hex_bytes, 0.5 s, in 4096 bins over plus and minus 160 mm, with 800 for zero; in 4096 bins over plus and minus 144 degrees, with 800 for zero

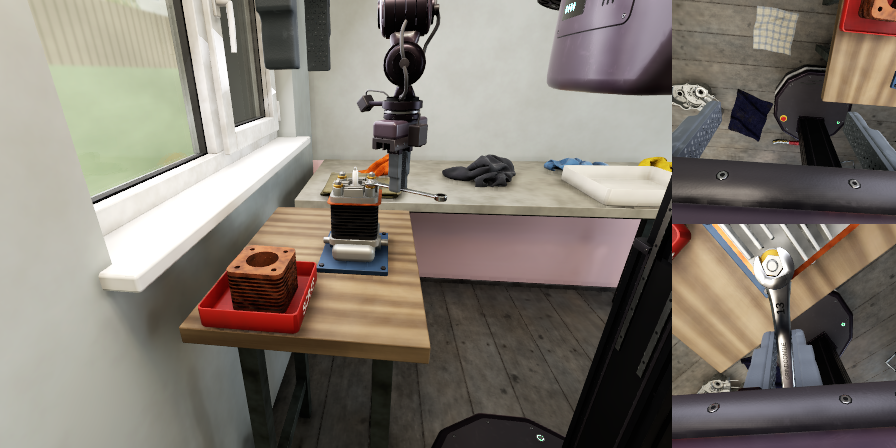R 115 194 634, 0 100 0, 67 0 75, 13. L -24 -16 291, 0 100 0, 14 0 99, 110. Base. Camera 383, -1 40 92, 100 2 0

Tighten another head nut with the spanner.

8336C38027FE805924FFF800800800800800800000800800800
